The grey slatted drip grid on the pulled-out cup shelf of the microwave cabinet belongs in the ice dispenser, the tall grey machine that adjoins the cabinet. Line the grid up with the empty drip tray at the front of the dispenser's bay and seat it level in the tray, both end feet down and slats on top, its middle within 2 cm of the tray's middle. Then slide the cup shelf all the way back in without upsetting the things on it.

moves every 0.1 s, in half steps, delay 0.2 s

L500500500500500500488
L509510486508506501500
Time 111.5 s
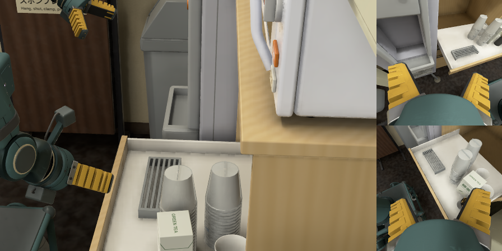C531 R452653458537567564590492457087e416538418 L442646612575555464453507412087e397535617

L520526465518514502475
L530536449527520503500
L531540445528520503463
L531538447528520503500
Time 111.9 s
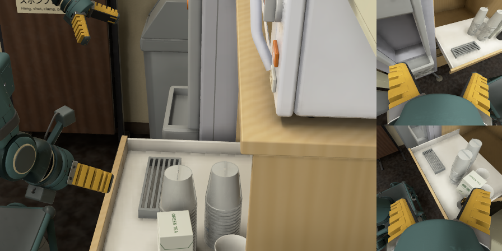C531 R452653458537567564590492457087e416538418 L446650606571560464445516418070e401537617

L531538447528522505486
L532538448528522505500
L533540446528520503486
L531540445528520503500
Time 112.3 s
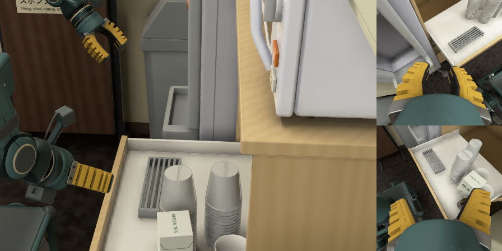C531 R452653458537567564590492457087e416538418 L453658595564569467433530432038e411541615

L531540445530520504489
L533540446530520504500
L534542444528522503493
L534544442528522503500
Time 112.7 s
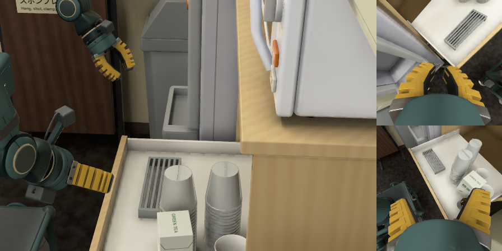C531 R452653458537567564590492457087e416538418 L461668582557578474422541453014e426546606

L534542442528520503496
L538542439528520503500
L538546437528520503491e573530373
L537548441528520503500e565534351
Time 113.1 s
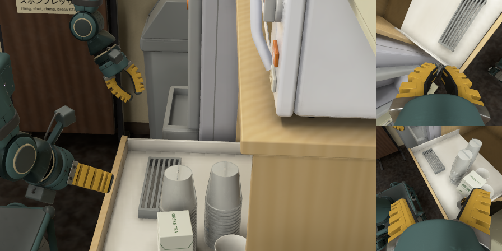C531 R452653458537567564590492457087e416538418 L467676571552583481416546472009e442551588

L538546445527518503500e551538342
L537546453523516501500e535542352
L537548464520514503500e524550367
L538550475516510501500e516556385
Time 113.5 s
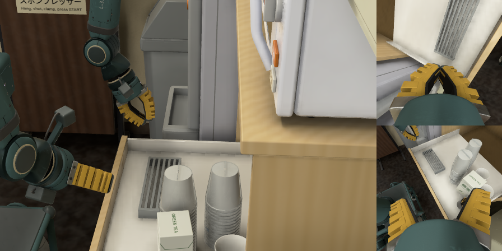C531 R452653458537567564590492457087e416538418 L475686559549587490413548493000e453560558

L541550484512508502500e511560406
L539552492510506501500e508564427
L539552496508506501500e505566436
L526538498e502550456
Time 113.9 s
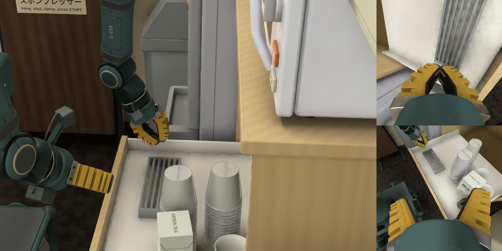C531 R452653458537567564590492457087e416538418 L484697555547588495412547503000e456572537

L511518498
hold
hold
L500502500
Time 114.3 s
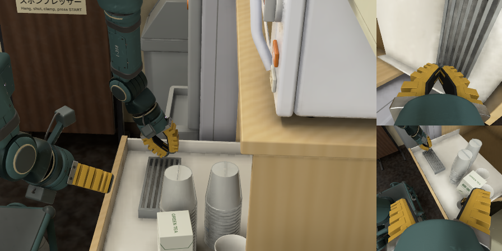C531 R452653458537567564590492457087e416538418 L487702555547588496412547506000e456579532

L500510500
L497520501
L498526499
L500526500
L500516500
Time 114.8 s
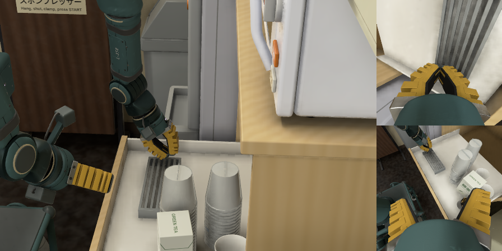C531 R452653458537567564590492457087e416538418 L487706555547588496412547506000e457582531

hold
hold
L496506505500486500500e496508482
L490506509500472500500e490514461
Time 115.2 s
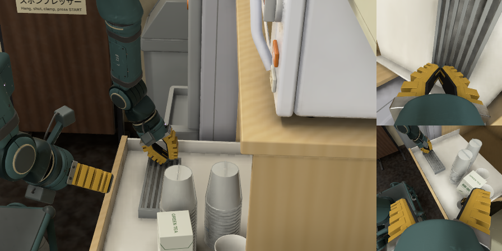C531 R452653458537567564590492457087e416538418 L487707555547588497412547506000e457584531

L484506509502464501500e480524434
L487506508500464500500e471530416
L487506508500462500500e467538417
L488506511500462500500e469532430
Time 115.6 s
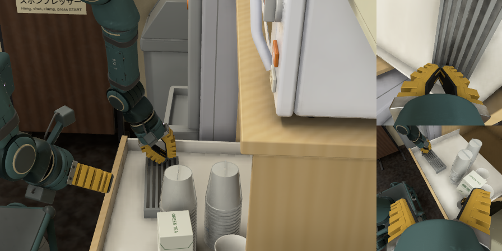C531 R452653458537567564590492457087e416538418 L485707557546588506412547489000e453587519

L488506511500462500500e471530444
L488506511500462500500e475528456
L486506510500462500500e480518466
L486506510500462500500e485516476
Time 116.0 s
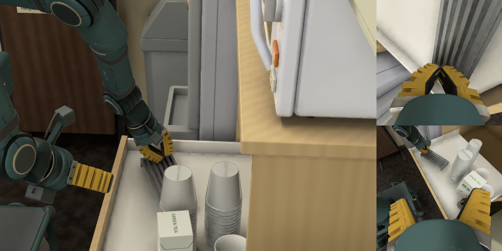C531 R452653458537567564590492457087e416538418 L483707559543589518418547466000e448592507

L486506510500464500500e487510481
L486506510500464500500e493506489
L488506511500462500500e499500497
L486506510500462500500
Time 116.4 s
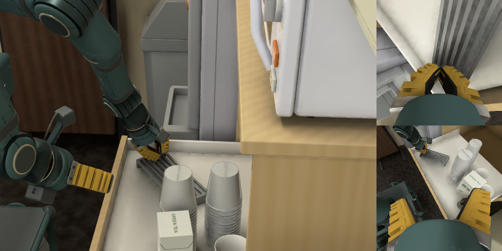C531 R452653458537567564590492456087e415538418 L479707561535589530432546443000e445593504

L484506509500464500500
L486506510500462500500
L486506510500462500500
L486506510500462500500
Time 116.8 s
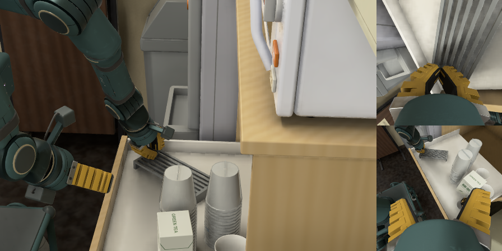C531 R452653458537567564590492457087e416538418 L477707563528589537447546429000e446591505

L486506510500464500500
L488506511500464500500
L486506510500462500500
L486506510500462500500
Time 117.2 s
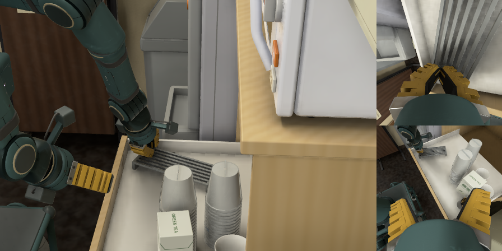C531 R452653458537567564590492457087e416538418 L474707565517589543467546418000e448589509

L488506511500462500500
L488504511500464500500e518492535
L493500508502478501500e512488527
L499492504502492501510e506488515
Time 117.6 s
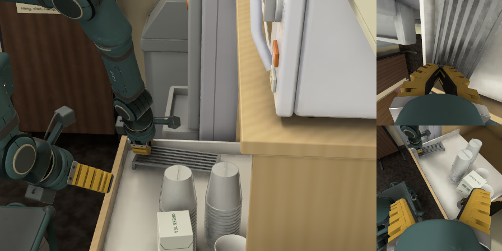C531 R452653458537567564590492457087e416538418 L471707567504589546493546411000e451587515

L508476496500498500508e501470511
L519462487501500498520e501456517
L546472476
L575486466500500500527e518482553
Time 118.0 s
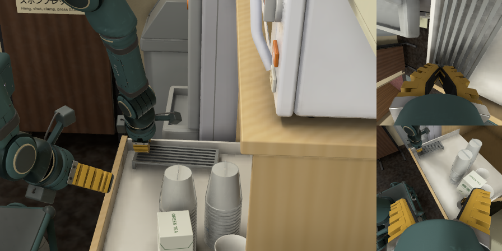C531 R452653458537567564590492457087e416538418 L472704567502589546496546411000e452581518

L591498463e521500556
L593500462500500500530e521514551
L589502461500502500500e518528540
L586502466
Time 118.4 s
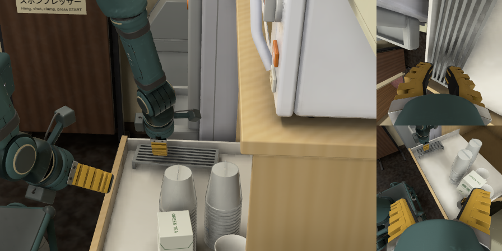C531 R452653459537567564590492457087e416538418 L488701560502589546496546412041e456581529

L577510471
L568516481e513548532
L539514490e509536522
L513506498501500498503e504514512
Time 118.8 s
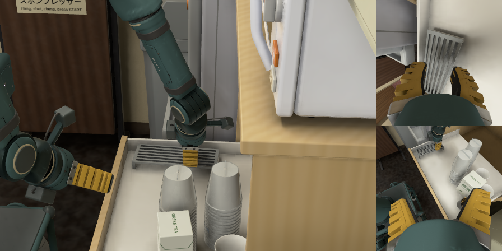C531 R452653458537567564590492457087e416538418 L505702553502588547495547412047e459589535

hold
hold
hold
hold
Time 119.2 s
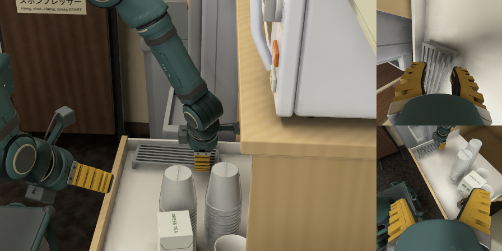C531 R452653458537567564590492457087e416538418 L508704552503588547496547412051e459591537

hold
L502516501
L502532501
L500534506
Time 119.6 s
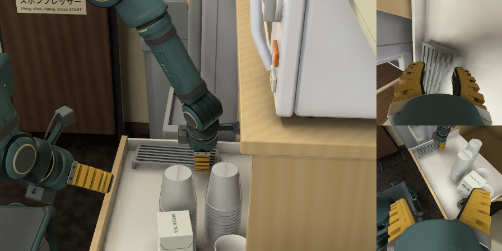C531 R452653458537567564590492457087e416538418 L508705552503588547496547412051e460592537

L501524511
L501514517
L501506522
L502502526
